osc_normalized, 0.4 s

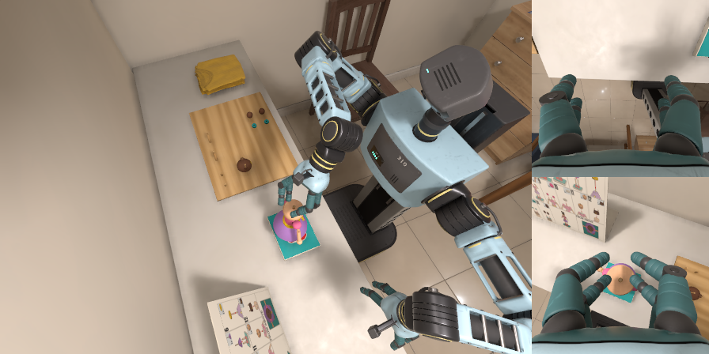R 490 42 316, 58 22 -79, 35 -94 0, 27, tips 19 -21 131, 19 21 131, -19 21 131, -19 -21 132. L 377 362 211, 0 0 -100, 0 -100 0, 112, tips 19 66 131, 19 -66 131, -19 -66 131, -19 66 131. Base. Camera 635 244 945, -16 -43 -89, -92 39 -2

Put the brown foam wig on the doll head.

[-0.003, -0.139, 0.088, 0.000, 0.000, 0.000, 0.52, 0.000, 0.000, 0.000, 0.000, 0.000, 0.000, 0.000, 0.000, 0.000, 0.000, 0.000, 0.000, 0.000, 0.000, 0.000, 0.000, 0.000, 0.000, -1.00, 0.000, 0.000, 0.000, 0.000, 0.000, 0.000, 0.000, 0.000, 0.000, 0.000, 0.000, 0.000, 0.000, 0.000, 0.000]
